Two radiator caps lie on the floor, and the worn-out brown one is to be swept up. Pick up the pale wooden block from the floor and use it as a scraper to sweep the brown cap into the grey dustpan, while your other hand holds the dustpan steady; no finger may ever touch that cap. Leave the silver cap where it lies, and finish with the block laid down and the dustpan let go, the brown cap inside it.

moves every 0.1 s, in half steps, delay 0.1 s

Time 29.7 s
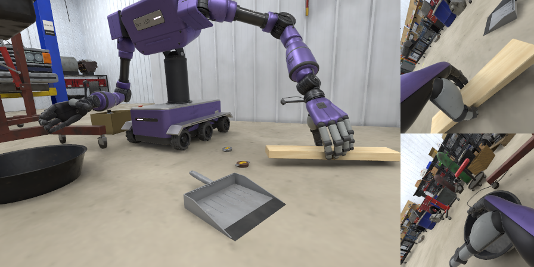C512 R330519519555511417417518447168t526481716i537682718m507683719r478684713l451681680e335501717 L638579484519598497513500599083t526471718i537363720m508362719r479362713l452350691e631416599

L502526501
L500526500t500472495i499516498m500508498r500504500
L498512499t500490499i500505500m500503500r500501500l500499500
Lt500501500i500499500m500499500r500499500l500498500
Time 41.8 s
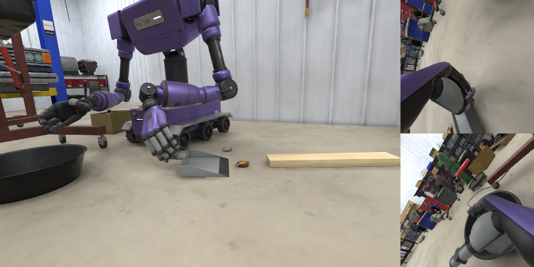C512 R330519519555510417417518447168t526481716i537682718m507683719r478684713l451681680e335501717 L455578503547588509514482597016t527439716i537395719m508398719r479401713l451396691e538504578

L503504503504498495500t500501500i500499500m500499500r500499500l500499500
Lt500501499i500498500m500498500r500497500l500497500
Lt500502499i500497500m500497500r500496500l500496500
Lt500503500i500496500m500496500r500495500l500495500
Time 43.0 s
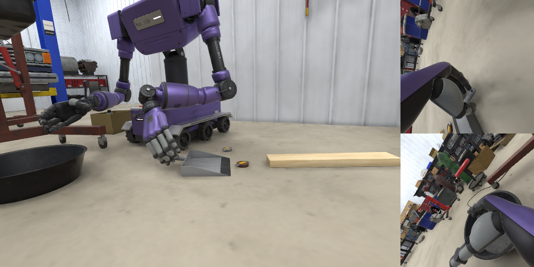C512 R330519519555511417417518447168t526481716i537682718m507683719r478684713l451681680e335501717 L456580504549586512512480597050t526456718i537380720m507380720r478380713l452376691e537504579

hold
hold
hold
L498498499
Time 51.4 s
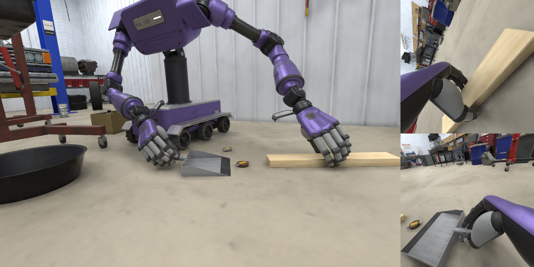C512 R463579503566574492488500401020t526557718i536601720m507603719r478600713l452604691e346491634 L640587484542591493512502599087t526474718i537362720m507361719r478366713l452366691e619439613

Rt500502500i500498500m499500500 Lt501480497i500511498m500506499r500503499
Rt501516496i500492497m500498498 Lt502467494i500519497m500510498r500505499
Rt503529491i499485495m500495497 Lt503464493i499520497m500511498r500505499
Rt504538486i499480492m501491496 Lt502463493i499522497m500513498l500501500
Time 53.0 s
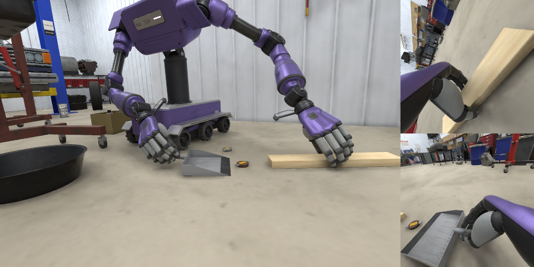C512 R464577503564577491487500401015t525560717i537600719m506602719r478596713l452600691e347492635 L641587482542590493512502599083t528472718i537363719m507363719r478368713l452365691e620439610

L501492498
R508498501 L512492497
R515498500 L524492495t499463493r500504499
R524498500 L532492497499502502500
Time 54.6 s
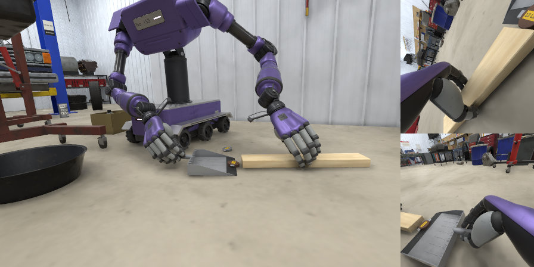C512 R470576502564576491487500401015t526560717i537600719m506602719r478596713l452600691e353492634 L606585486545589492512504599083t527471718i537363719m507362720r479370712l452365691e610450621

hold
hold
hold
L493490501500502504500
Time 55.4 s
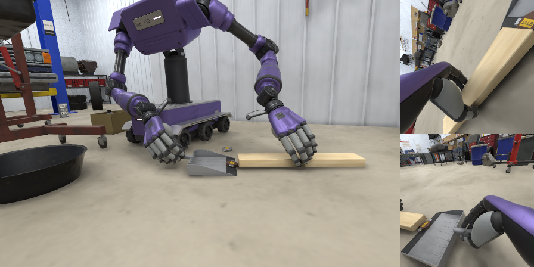C512 R470577502564577491487499401015t526560717i537600719m506602719r478596713l452600691e353492634 L604585486541591492513502599083t529471718i537363720m507362720r479371712l452365691e613447619

L454494506e491518491
L447492505e488520493
L443490505e488520493
L438488506500500500500e486522492
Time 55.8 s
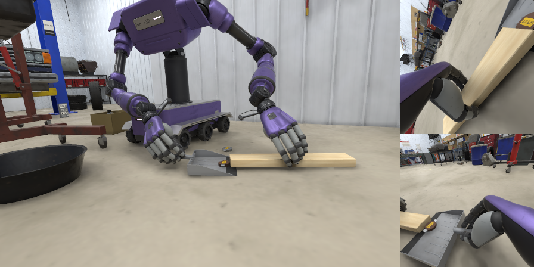C512 R470577502564577491487499401015t526560717i537600719m506602719r478596713l452600691e353492634 L592585487541591493513502599083t529471718i537363720m507362720r479371712l452365691e609453621

Rt507535488r500499499 L442490507e487522490
L453490503e490518489
L470492504t498463492r500501500e498508486
L484492502e502502486
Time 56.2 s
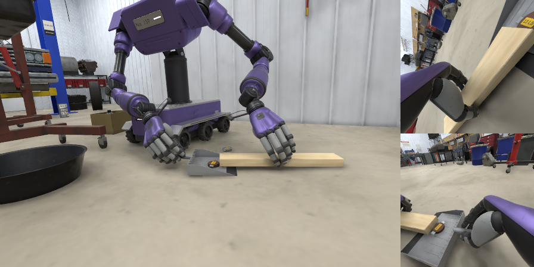C512 R470577502564577491487499401015t526560717i537600720m507602719r478596713l452600691e353492634 L582584489542590493512502599083t529471718i537363720m507362720r479371712l452365691e605457622

Le504500486
hold
hold
hold
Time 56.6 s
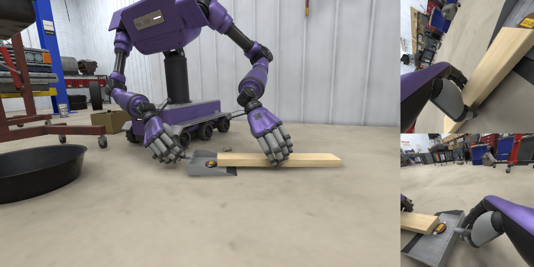C512 R470577502564576492487499401015t526560717i537600720m507602719r478596712l452600691e353492634 L580584489541591493512502599083t528471718i537363720m507362720r479370712l452365691e605457622

hold
hold
hold
L500492500498502499500
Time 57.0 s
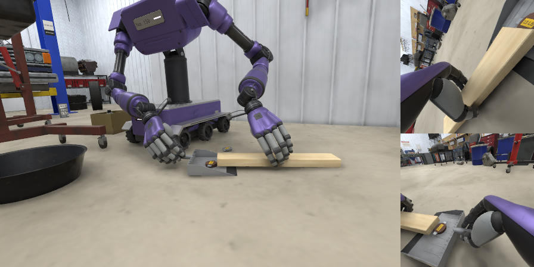C512 R470577502564576491487499401015t526560717i537600720m507602719r478596712l452600691e353492634 L580584489541591493512502599083t528471718i537363720m507362720r479370712l452365691e605457622

hold
L500492500500500500500
hold
L507488499
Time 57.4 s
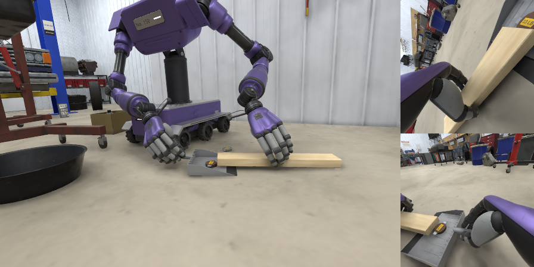C512 R470577502564576491487499401015t526560717i537600720m507602719r478596712l452600691e353492634 L580584489541591493513502599083t528471718i537363720m507362720r479370712l452365691e606457622

L521486498
L541484496e519480487
L564482493e530466481
L583484491e532462481
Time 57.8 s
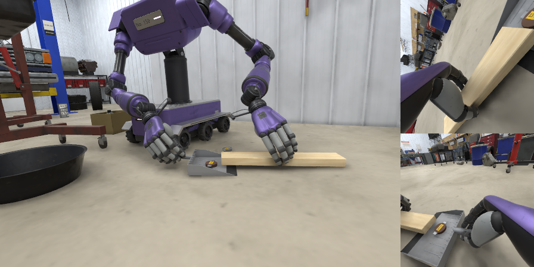C512 R470577502564576492487499401015t526560717i537600720m507602719r478596712l452600691e353492634 L586583488541591493513502599083t528471718i537363720m507362720r479370712l452365691e608454621

L599490489e531462479
L605494490t498463493i500522497r500502500e529464478
L610494489e526468476
L605492490e520474478
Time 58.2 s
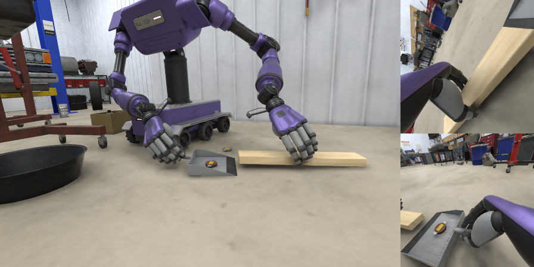C512 R470577502564577492487500401015t526560717i537600720m507602719r478596712l452600691e353492634 L611583485540591493513502599083t527471718i537363720m507362720r478370713l452365691e617442617

L604492491e516480479
R500500500 L591494492498498495500e512488479
R499502502501500498500 L570500494498498495500e504502482
R499506502502500496500 L539506495e494518489
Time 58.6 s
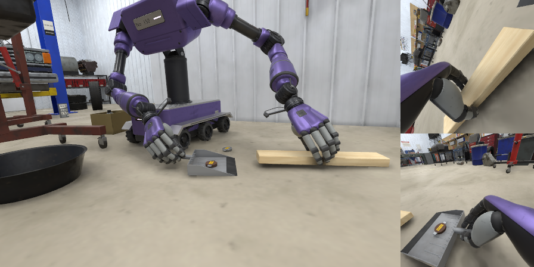C512 R470577502564576492488499401015t526560717i537600720m507602719r478596712l452600691e353492634 L630584483540591493514501599083t527471718i537363720m507362720r478370713l452365691e620437612

R499506502502500496500 L516512498e490524493
R501502503500500496500t504518495i499489497m501494498 L504516502t499481498i499511499m500506499r500501500e489524495
R499500502t500501500i500499500m500500501r500501500 L501508503t500499500i500500499m500501500r500500501e493514495
R500498500t500499500i500501500m500502500r500502500l500502500 Lt500501500i500498500m500498500r500498501l500498500e501500492
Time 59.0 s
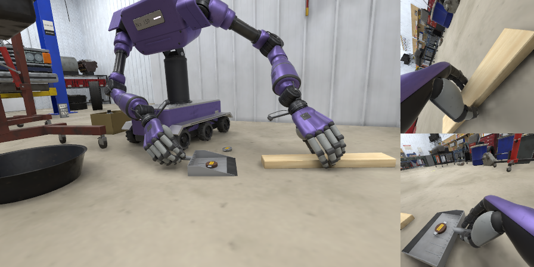C512 R470578502567574491488499401017t526559718i537600720m507603720r478596712l452600691e353492635 L633587482542590492513503599085t527473718i537362720m507362720r478370712l452365691e618442613

Rt500498499i500503499m500503499r500503500l500503500 Lt500502500i500497500m500497500r500496500l500497500
Rt500497499i500504499m500504499r500504500l500505500 Lt500503500i500496501m500496500r500495500l500495500
Rt500493500i500510500m500507500r501506499l500512500 L499502502t500509500i500493500m500493500r500489500l500488500
Rt501486500i500517500m500515500r501514499l500513500 Lt499514500i500488500m500488500r501484501l500484500
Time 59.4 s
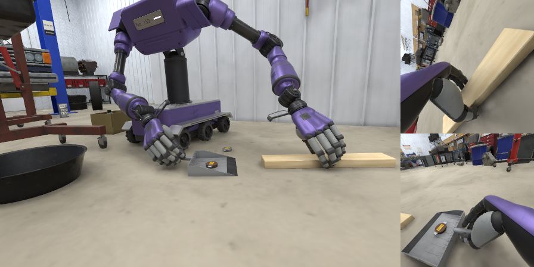C512 R470578502567574491488500401023t526556717i537604719m507607719r478600712l452604691e353492634 L633587483542590492513503599092t527476718i537358720m507358720r478366712l452361691e618441613

Rt501489500m500512500r500514500l501514500 Lt499510499i500492499m500492499r500481500
Rr499516501l500512500 Li500495499r500490500
L500498500t500501500l500498500
Li499500500r500501500
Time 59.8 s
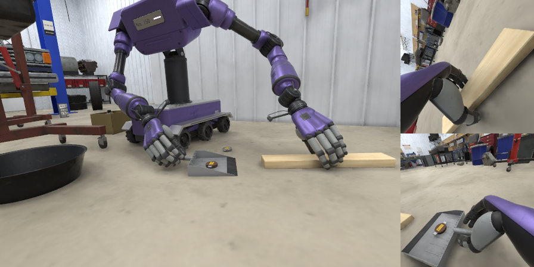C512 R470578502567574492488500401050t526544717i537620719m507620719r478620712l452623691e353492634 L633587483542590493513502599113t526488717i537348719m507349719r478347713l452346691e618441613

hold
hold
hold
R499482502 L498484499
R495464502 L497466501
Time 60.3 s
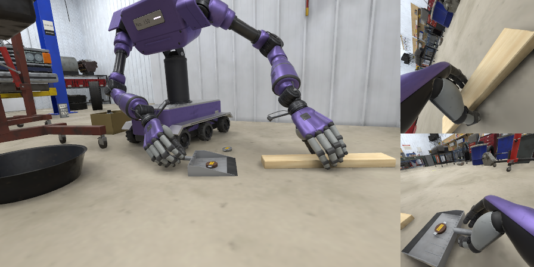C512 R470578502566574492488500401050t526543717i537620719m507620719r478621713l452624691e353492634 L633587483542590493513502599113t526488718i536349719m507349719r478348713l452345691e618441613

R490434502e464488493 L494434499
R485412504t500496500i500505500m500505500r500505500l500505500e441478480 L490414502t500497499i500505500m500504500r500504500l500505500
R469402506t500487500i500513500m500514500r500513500l500514500e423470477 L479402504t500489499i500513500m500512500r500512500l500513500
R449412510t500479500i500521500m500521500r500518500l500520500e410466480 L464408506t500488500i500513500m500512500r500512500l500512500
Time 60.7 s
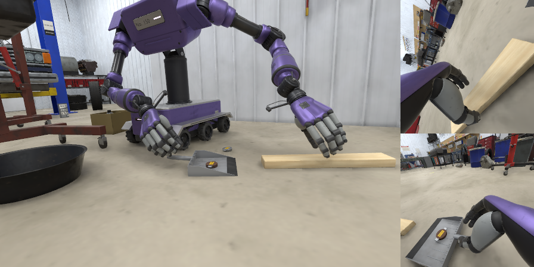C512 R466563502566574489485499401056t526541717i537623719m507623719r478624713l452627691e346491636 L631571483542590492513503599108t526485717i536352719m507351719r478350713l452349691e623431615

R430432515t500475500i500524500m500523500r500521501l500524500e398464488 L438430507504500500500t500488500i500512500m500512500r500512500l500511500
R413448518t500475500i500525500m500525500r500523501l501518499e391460494 L411454509505500498500t500490500i500512500m500512500r500512500l500512500
R402462520t500475500i500524500m500525500r500526500l501516497e388454501 L397476509506500496500t500491500i500512500m500512500r500512500l500512500
R400464519t500475500i500525500m500525500r500524499l500517494e387450503 L392484511507502499500t500491500i500510500m500511500r500511500l500504500e504514462
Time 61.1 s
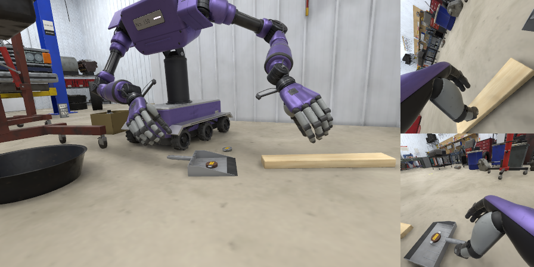C512 R449549505565575489485498401119t526510717i537655719m507655719r478653714l452656691e328488638 L616557485543590493512502599075t526470717i536370719m507368719r478368713l452367691e626421617

R400466519t500477499i500522499m500524500r500525499l499520491e392446502 L390488511507502499500t500491500i500504500m500504500r500505500l500504500e505516454
R397466520t500485499r500517499e395442506 L390490511507502499500t500499500r500503500e502526451
R398462518t500493499i499506499l499510495e398436508 L389490510506500501500t501489498i500507499m500504499e497534448
R397464520e401432507 L390492511508500501500t500501500i501500500m499500500
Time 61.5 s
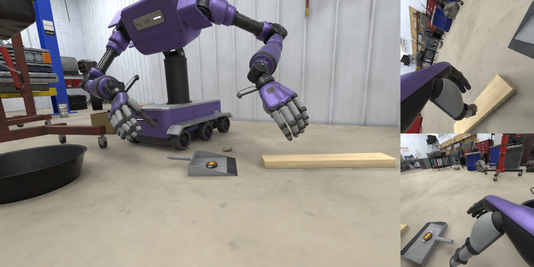C512 R426541509566575489486498401168t526482716i537681718m506682719r478683713l452674683e307480644 L593555487545589496512499599061t526463717i536376719m507375719r478376713l452372691e625426614

R397466520i500501500r500501500e404430510 L390494511508502501500t501490499i500505500m500503500
R397464520e407426512 L390496511508502501500t499502501i500497501m500499501
R398462518e412420511 L390496511508502501500t500495500i500502500m500501500
R396464518e416416511 L390498512508502501500t499504501i500497500m500499500
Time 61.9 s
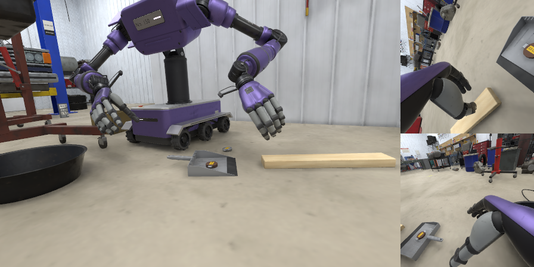C512 R404534514566574489486498401168t526481716i537682719m506683719r478684712l451679681e288469650 L569553490546589498512496599052t527457717i537379719m507377719r478376713l452372691e622437606

R396464517e420414513 L390500512508502501500
R397464520e424410513 L390502511510500502500
R402464520e430408511 L390504511t500501500
R408468516e440412508 L389504510507502503500
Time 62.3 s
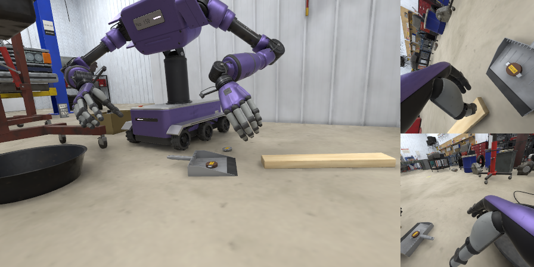C512 R378525518566574490486498401168t526481716i537681719m506683719r478684712l451680681e268449659 L542554493547588502512492599056t526459718i537377719m507377719r478376713l452372691e611457594

R433476514e457430498 L389506510507502503500
R459482508e473450492 L389508510509502504500
R484492506e488470484 L390510511510502502500
R497496503 L390510511
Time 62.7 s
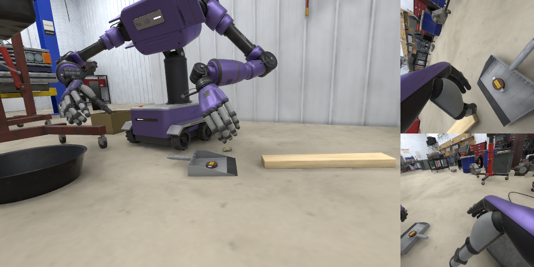C512 R368522520567574490487499401168t526481716i537681719m506683719r478684712l451680681e262441662 L522555495548588504512489599056t526459718i537377719m507377719r478376713l452372691e600470587

L390510511507500503500
L390514511507500503500
L389514510507502503500
L390516511507502503500
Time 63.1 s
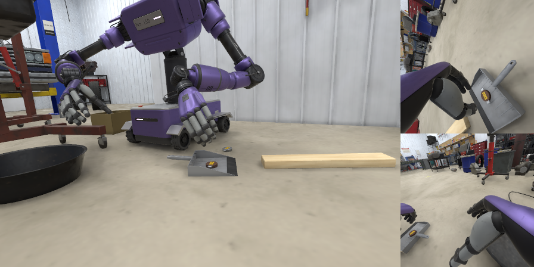C512 R368522520566574491487500401168t526481716i537681719m506683719r478684712l451680681e261439661 L495558498549587508512485598056t526459718i537377719m507377719r478376713l452372691e573491580

L393516510
L395518510505502504500e400540478
L397518511505502504500e405534478
L406514511505500504500e410528482
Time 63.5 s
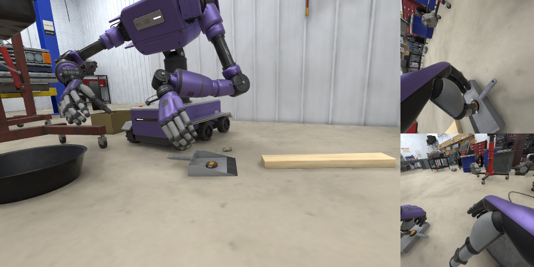C512 R368522520566574491487500401168t526481716i537681719m506683719r478684712l451680681e261439661 L472562500550586510512481598056t526459718i537377719m507377719r478376713l452372691e550500575

L431510509505500504500
L457506503
L480502500
L497500501
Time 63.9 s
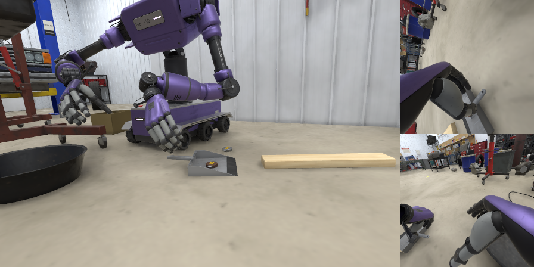C512 R368522520566574491487500401168t526481716i537681719m506683719r478684712l451680681e261439661 L461564501550585512511479597056t526459718i537377719m507377719r478376713l452372691e539503574

hold
hold
hold
hold
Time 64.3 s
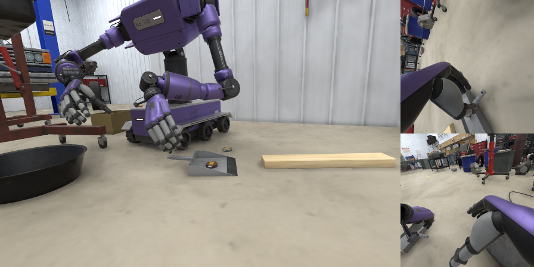C512 R368522520567574492488500401168t526481716i537681719m506683719r478684712l451680681e261439661 L461564501549586512512479597056t526459718i537377719m507377719r478376713l452372691e541503574

R504498502
hold
R503498503
R503498503
hold
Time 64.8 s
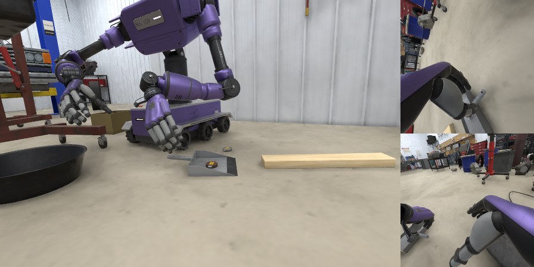C512 R368522520566574492488500401168t526481716i537681719m506683719r478684712l451680681e261439661 L461564502549586512512479597056t526459718i537377719m507377719r478376713l452372691e541503574

hold
L503512503
L508526508500502500500
L513540510
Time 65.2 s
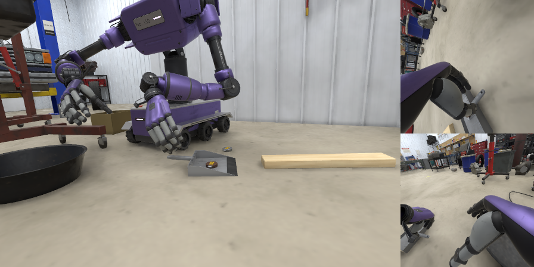C512 R368522520567574491488500401168t526481716i537681719m506683719r478684712l451680681e261439661 L461566502549586512512479597056t526459718i537377719m507377719r478376713l452372691e541503575

L511544509
L508540506
L503534503
L499528502
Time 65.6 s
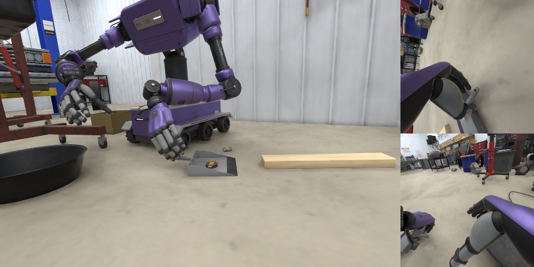C512 R368522520566574491487500401168t526481716i537681719m506683719r478684712l451680681e261439661 L463576503549586512512479597056t526459718i537377719m507377719r478376713l452372691e543503578

L499524502
L502512501
L500502500
hold
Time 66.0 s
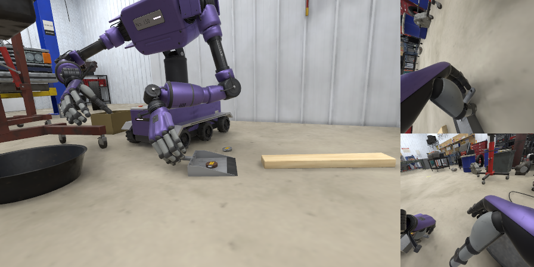C512 R368522520566574492488500401168t526481716i537681719m506683719r478684712l451680681e261439661 L464580504549586512513479597056t526459718i537377719m507377719r478376713l452372691e543503578

Lt500496500i500504500m500504500r500504500l500504500
Lt500495500r500505500l500505500
Li500505500m500505500r500505500l500505500
Lt500496500i500505500m500505500r500505500l500505500
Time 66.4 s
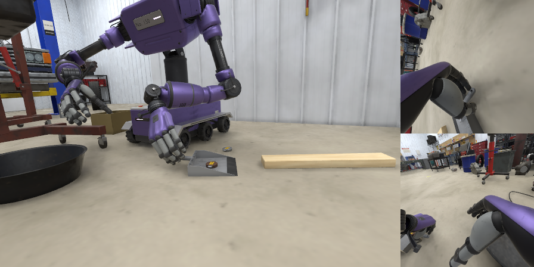C512 R368522520567574492488500401168t526481716i537681719m506683719r478684712l451680681e261439661 L463580503549586512513479597049t526455717i537381719m507380719r478381713l452377691e543503579

Lt500497500r500505500l500505500
Lt500496500i500505500m500505500r500505500l500505500
Lt500496500i500505500m500504500r500505500l500505500
Lt500496500i500505500m500505500r500505500l500505500
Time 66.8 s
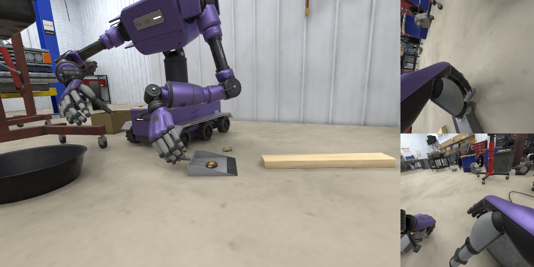C512 R368522520567574492488500401168t526481716i537681719m506683719r478684712l451680681e261439661 L463580503549586512513479597037t527450718i536388719m507387719r478388713l452384691e543503579

Lt500496500i500505500m500505500r500505500l500505500
Lt500496500i500505500m500505500r500505500l500505500
Lt500496500i500505500m500505500r500505500l500505500
Lt499496500i500499500m500505500r500505500l500505500
